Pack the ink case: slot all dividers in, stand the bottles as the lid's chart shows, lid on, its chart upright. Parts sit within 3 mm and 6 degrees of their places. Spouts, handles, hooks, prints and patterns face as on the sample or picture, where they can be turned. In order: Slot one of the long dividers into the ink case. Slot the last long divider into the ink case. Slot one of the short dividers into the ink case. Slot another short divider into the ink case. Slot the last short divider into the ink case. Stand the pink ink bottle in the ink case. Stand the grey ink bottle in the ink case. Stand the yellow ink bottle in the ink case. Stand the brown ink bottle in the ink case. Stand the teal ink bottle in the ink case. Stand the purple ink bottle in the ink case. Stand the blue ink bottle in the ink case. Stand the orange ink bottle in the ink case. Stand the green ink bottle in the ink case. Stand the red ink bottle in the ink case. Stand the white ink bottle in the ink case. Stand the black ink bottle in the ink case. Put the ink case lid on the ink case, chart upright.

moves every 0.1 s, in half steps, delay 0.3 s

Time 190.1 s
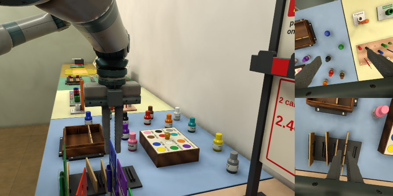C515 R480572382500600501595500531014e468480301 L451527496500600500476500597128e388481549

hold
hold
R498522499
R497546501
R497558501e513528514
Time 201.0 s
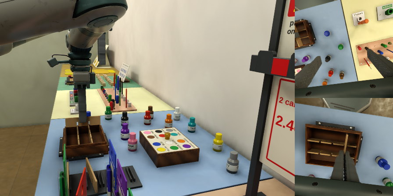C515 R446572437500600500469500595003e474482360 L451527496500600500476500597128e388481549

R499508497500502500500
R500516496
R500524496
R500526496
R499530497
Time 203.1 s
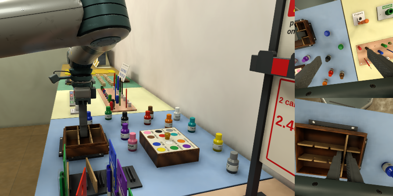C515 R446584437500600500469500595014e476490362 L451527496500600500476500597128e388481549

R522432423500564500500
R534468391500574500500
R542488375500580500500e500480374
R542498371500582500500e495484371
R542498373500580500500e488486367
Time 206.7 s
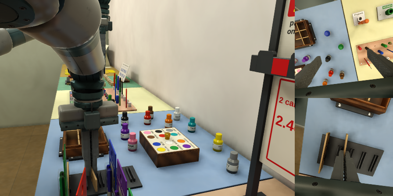C515 R467582377500600500590500543003e469485298 L452527496500600500476500597128e388481549

R463464600500414500500e525476603
R462480604500410500500e527492609
R462488604500408500500e525502612
R459494605502408501500e521508615
R461496606502408501500
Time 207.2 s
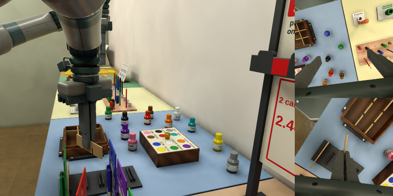C515 R461571393500600499563500578003e471477311 L451527496500600500476500597128e388481549

R461500606502408501500
R462502602502410501500
R466508591503426499500
R471512573503448499500e500518581
R481510544501472498500
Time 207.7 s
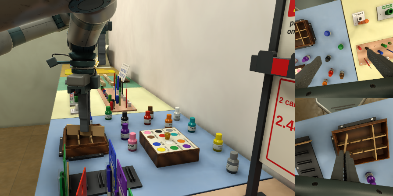C515 R453570416500600499499501600003e475478335 L451527496500600500476500597128e388481549

hold
hold
hold
hold
hold
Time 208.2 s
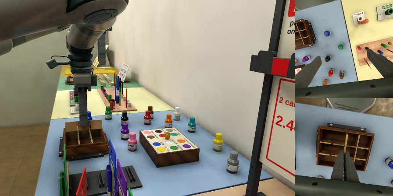C515 R449572428500600500469501595003e475481351 L451527496500600500476500597128e388481549

hold
R499506497
R499516497
R499524497
R499526497
R499530497
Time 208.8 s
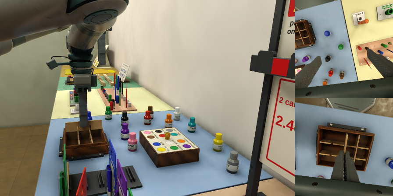C515 R449573428500600500469500595003e475481351 L451527496500600500476500597128e388481549

R499536497
R499544497
R499546497
R499532497
hold
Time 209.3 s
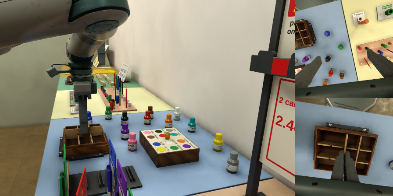C515 R449579428500600500469500595003e476485352 L451527496500600500476500597128e388481549

hold
hold
R499506497501500498511
hold
hold
hold
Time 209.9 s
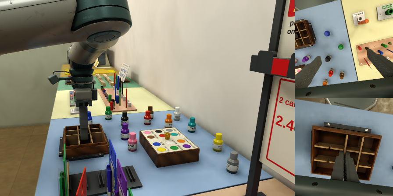C515 R449583428500600500469500595003e477489353 L451527496500600500476500597128e388481549

R498482499
R498454499
R499428488500514500500e491452479
R502414470500540500500e487438460
R503426438500566500500e487436430
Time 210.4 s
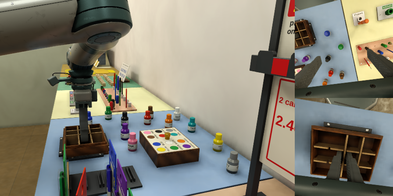C515 R449584428501600500469500595014e477489353 L451527496500600500476500597128e388481549

R507452404502586501500
R509480378502596501500
R511494366499600502500
R510498363499602502500e479484367
R510500363499602502500e470484363
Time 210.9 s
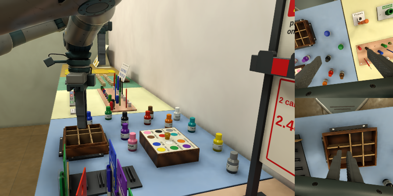C515 R450570420501600500500500600014e475477342 L451527496500600500476500597128e388481549

R510502363500602500500
R510506363500602500500
R508514376497590501500
R507524395497570501500
R504526428497544501500
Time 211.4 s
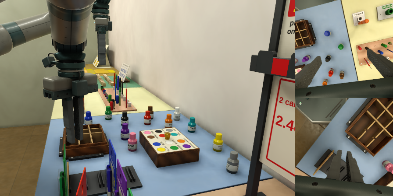C515 R453569391500600501569499572014e470473312 L451527496500600500476500597128e388481549

R500518462498522499500
R500506487
R499500497
hold
hold
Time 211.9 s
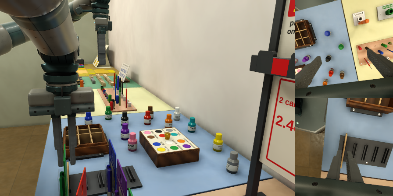C515 R454573371500600500595500532014e463478291 L451527496500600500476500597128e388481549

R498522499e508508506
R500546500e516524513
R499558502e520534513
R499552502e519536512
R498532499e511522506
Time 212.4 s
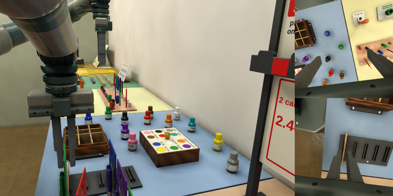C515 R455574370500600500595500531014e463478291 L451527496500600500476500597128e388481549

hold
hold
hold
hold
R500498500500500500486
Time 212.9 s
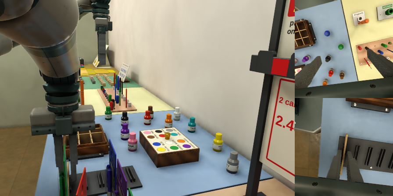C515 R455584370500600500595500531014e466484293 L452527496500600500476500597128e388481549

hold
hold
hold
R498494499
R499474502
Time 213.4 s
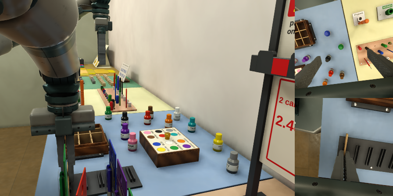C515 R455584370500600500595500531003e466484293 L451527496500600500476500597128e388481549

R498450508500494500500
R497434532500468500500
R494436560500440500500e510456555
R493450582500418500500e522464584
R494468594500408500500e529478596
R494480598500404500500e532492598
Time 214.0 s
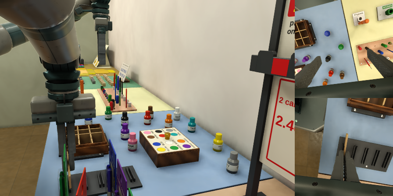C515 R455576373500600500591500541003e465480294 L451527496500600500476500597128e388481549

R492488597502404501500e530502599
R492494597502404501500e528510598
R492496597502404501500e524516601
R494500598500402500500e522520600
R495502597501406498500e518522595
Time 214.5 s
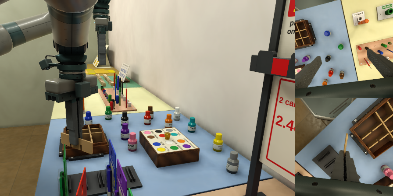C515 R454570394500600499545500589003e471474314 L452527496500600500476500597128e388481549

R495508588503420499500e514524586
R493512573503440499500
R497510546502464501500
R498504521
hold
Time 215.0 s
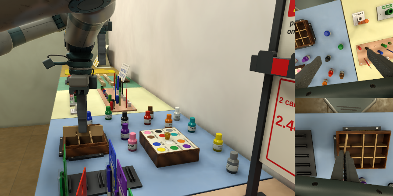C515 R453571415500600500479501598003e475478335 L451527496500600500476500597128e388481549

R498498499501500498500
hold
hold
hold
R498508495
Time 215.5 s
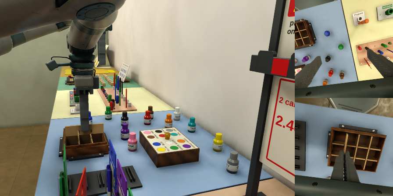C515 R452572419500600500469500595003e476480341 L451527496500600500476500597128e388481549

R498518495
R498526495
R499528497
R499532497
R499536497
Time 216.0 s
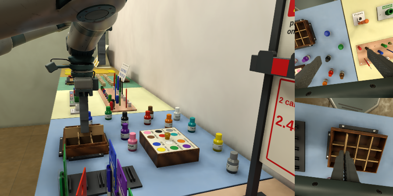C515 R452574419500600500469500595003e476480341 L451527496500600500476500597128e388481549

R499542497
R499544497
R499532497
hold
hold
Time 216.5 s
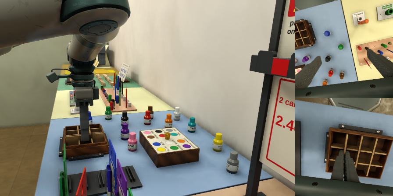C515 R452581419500600500469500595003e477485342 L451527496500600500476500597128e388481549

hold
hold
R499506497500500500522
L499498497
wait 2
R498486499
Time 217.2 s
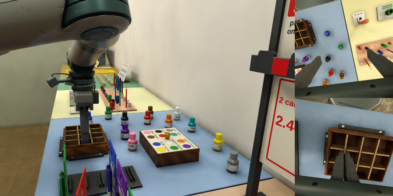C515 R452583419500600500469500595004e478488343 L451527496500600500476500597128e388481549

R499464497e494474495
R499434497
R501408498
R522410500
R562438503
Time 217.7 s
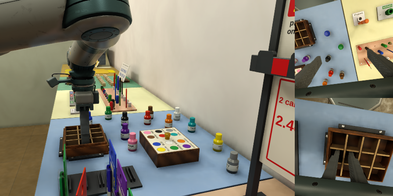C515 R452583419500600500469500595025e478487343 L451527496500600500476500597128e388481549

R597470505e502504479
R617490505e506516485
R622498505e506520492
R621500507e507526499
R608504505e508528506
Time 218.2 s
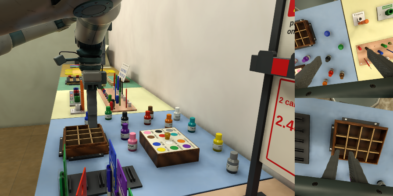C515 R461568419500600500469500595025e476480338 L451527496500600500476500597128e388481549

R590510504e507526508
R563512501
hold
hold
hold
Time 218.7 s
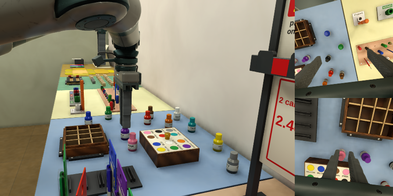C515 R485568421499600500469500595025e477484338 L451527496500600500476500597128e388481549

hold
R499498497
hold
hold
R499498497
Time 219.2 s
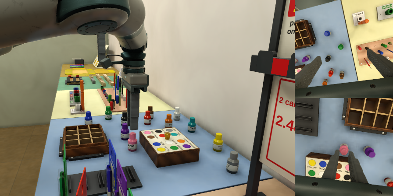C515 R490570421500600500469500595025e477485338 L451527496500600500476500597128e388481549

hold
hold
R499520497500500500504
R498538499
R498548499
R498540499
R496526498
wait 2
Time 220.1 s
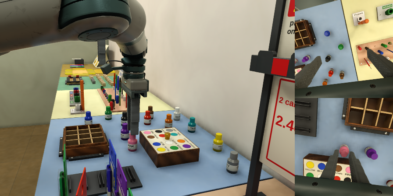C515 R490575421500600500469500595029e478488339 L451527496500600500476500597128e388481549

R499498497
hold
hold
R499498497500500500471
hold
hold
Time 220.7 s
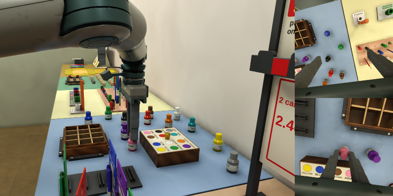C515 R490578421500600500469500595029e478490339 L451527496500600500476500597128e388481549

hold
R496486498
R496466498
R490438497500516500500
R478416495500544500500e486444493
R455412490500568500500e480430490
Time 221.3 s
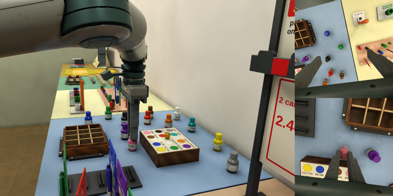C515 R490578421500600500469500595019e478490339 L451527496500600500476500597128e388481549

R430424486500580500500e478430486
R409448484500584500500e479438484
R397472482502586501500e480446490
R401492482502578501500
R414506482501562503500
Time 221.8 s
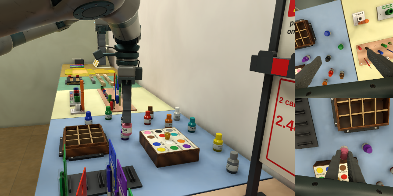C515 R483563420501600500501500600019e475478337 L451527496500600500476500597128e388481549

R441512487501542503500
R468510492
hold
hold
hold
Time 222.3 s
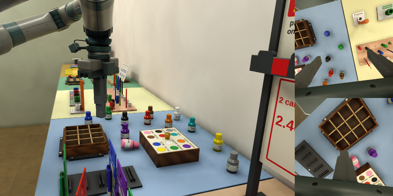C515 R465560417501600500551499586000e472469336 L451527496500600500476500597128e388481549

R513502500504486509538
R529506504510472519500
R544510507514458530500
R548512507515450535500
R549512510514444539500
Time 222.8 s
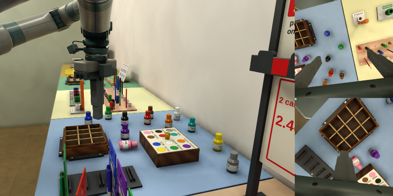C515 R463561417499600501552500585000e472470335 L451527496500600500476500597128e388481549

R547512509512442542500
R546512511507442542500
R545516510503442542500
R545524510499444540500
R541530508496448538500
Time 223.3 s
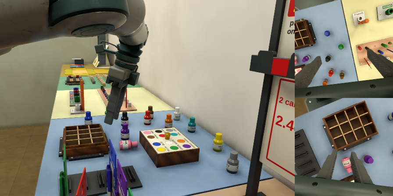C515 R474564419472596505518501598038e478488333 L452527496500600500476500597128e388481549

R529544504497462528500
R515554501
R505544498e497530532
R500524496e499512515
Re499498511
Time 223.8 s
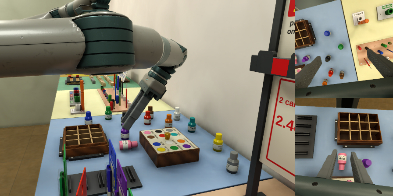C515 R484569422445583489480500598038e479505355 L452527496500600500476500597128e388481549

hold
hold
hold
R499514497500498500500
R499532497500496500500
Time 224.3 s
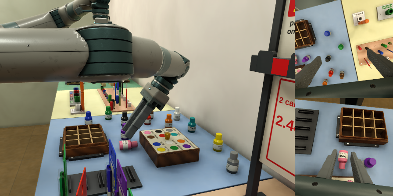C515 R484575421444582486476500597038e479508358 L451527496500600500476500597128e388481549

R498546499
R498550499
R499544497
R499532497
R499518497
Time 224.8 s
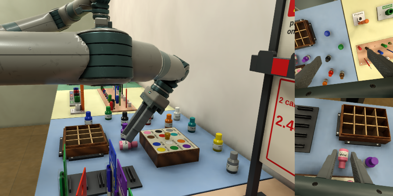C515 R485580422444582486475500597038e479510359 L451527496500600500476500597128e388481549

hold
hold
hold
hold
L508498524
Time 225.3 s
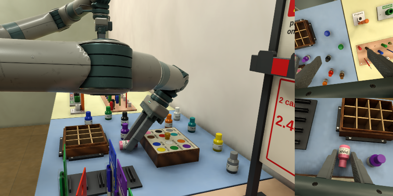C515 R485587422444582485475500597038e479515360 L451527496500600500476500597128e388481549

L516498551
L522498575
L521500576
L513498552e492506507
hold
R497498496 L500496504
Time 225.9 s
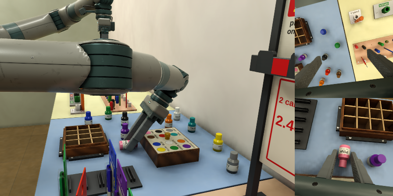C515 R485587422445582485475500597038e479515359 L454527503500600499476501597128e386483550

hold
hold
L499498497
L499498497
hold
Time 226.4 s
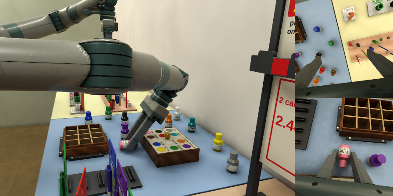C515 R485587422445582485475500597038e479514359 L456527510500600500476500597128e385483551

L500496496
hold
hold
hold
R499498497500500500462
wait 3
